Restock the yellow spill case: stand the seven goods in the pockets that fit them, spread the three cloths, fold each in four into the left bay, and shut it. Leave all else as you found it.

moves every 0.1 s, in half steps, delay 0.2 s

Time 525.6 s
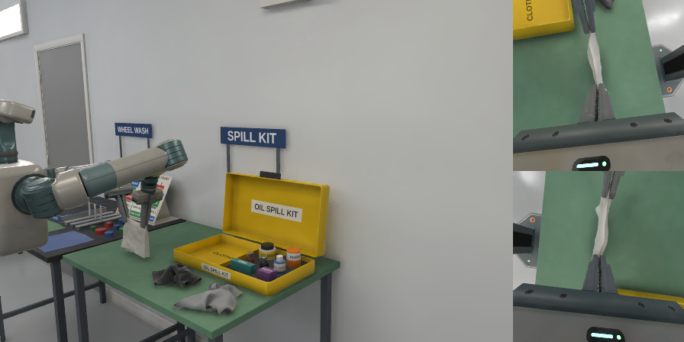C509 R373635710479597515566503575004e423545627 L347635733529591470432497427004e242588762

R519442501498498503500 L520442503
R513460499 L514460501499500502500
R506478499497500500500
hold
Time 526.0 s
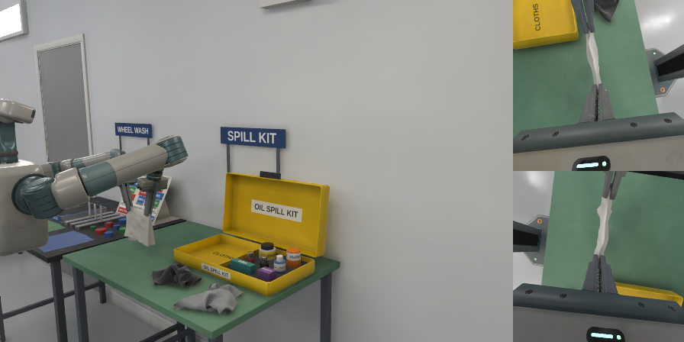C509 R377622711476596513565506576003e423541624 L351623734526591467431494428004e250580763

hold
hold
hold
B501498500
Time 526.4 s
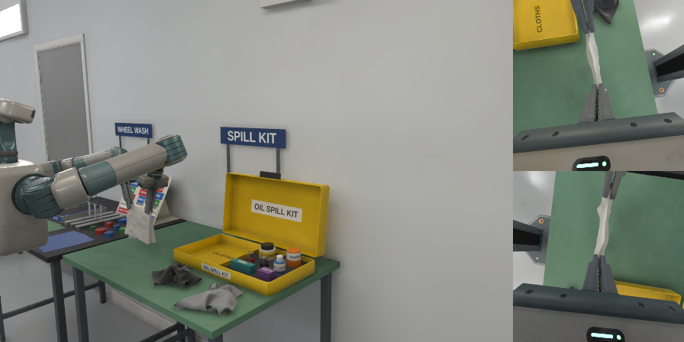C509 R378621711476596512565507575003e423541624 L352621734526591467431494428004e251579763

B508491500
B519480500
B528470499
R514504498500500503500 B530468499
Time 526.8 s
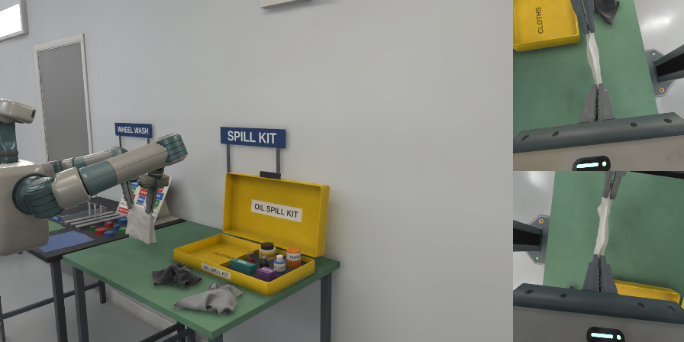C509 R379620711477597512565506575003e424541624 L354621734527591467431494428004e253579763

L508500496 B524473499
B513485500
L480490497500500497500
hold
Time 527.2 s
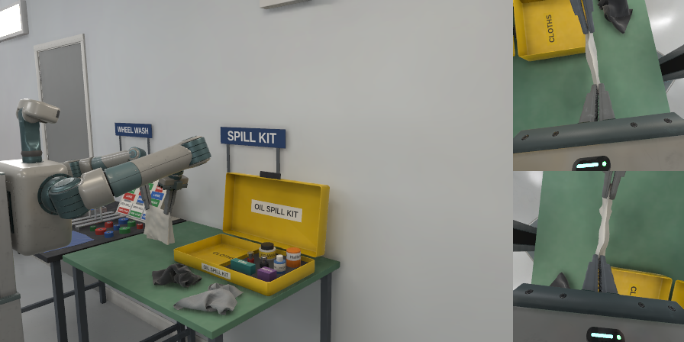C509 R400622711475596512565508575003e441541624 L374622734525591467431493428004e271579763

hold
hold
L514504498
hold
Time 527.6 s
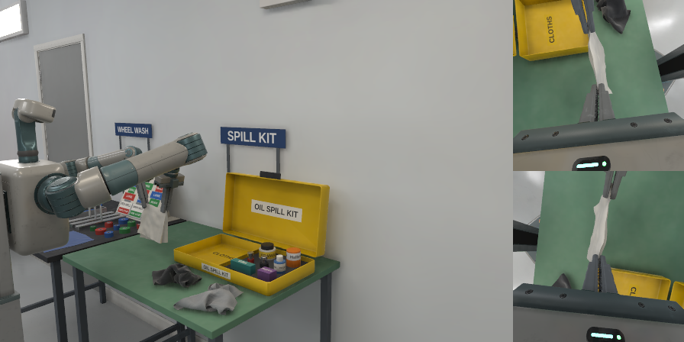C509 R396620711477597512565506576003e442540624 L370621735527590467431494428004e270579763

hold
hold
hold
hold
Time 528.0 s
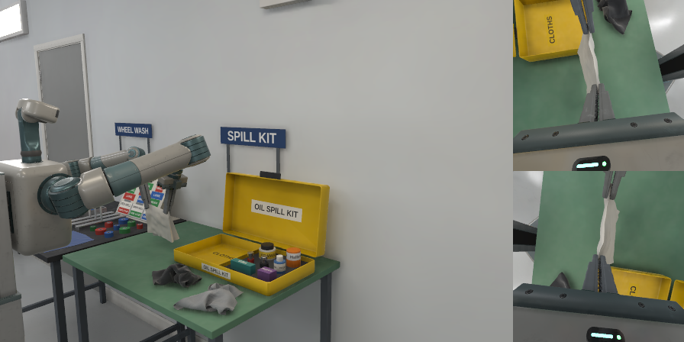C509 R398621711476596512565507575003e443541624 L372621734526591467431493428004e272579763

hold
hold
hold
hold
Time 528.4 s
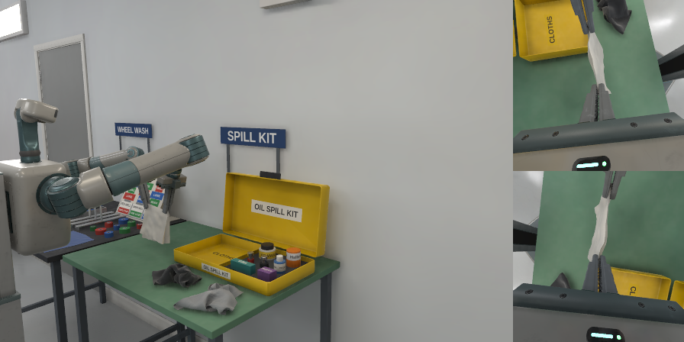C509 R398621711476596512565507575003e442541624 L372621734526591467431493428004e271579763

hold
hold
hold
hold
